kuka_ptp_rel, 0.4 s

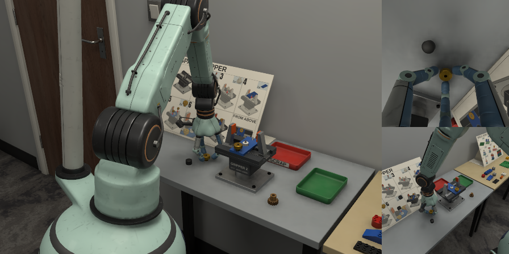R joints -36 43 102 -10 28 28, 388 299 802, 1 0 -100, 96 27 1, 33, tips 0 -24 146, 22 12 147, -21 12 147. Torso joints 280. Base. Camera -366 -781 1562, 48 75 -44, 83 -55 -3

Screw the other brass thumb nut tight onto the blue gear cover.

GRIP(20.4)
SET_thumb({thumb_x 0.0, thumb_y 4.9, thumb_z 0.0})
SET_index({index_x -3.1, index_y -1.6, index_z -0.7})
SET_middle({middle_x 7.8, middle_y -4.7, middle_z -0.9})
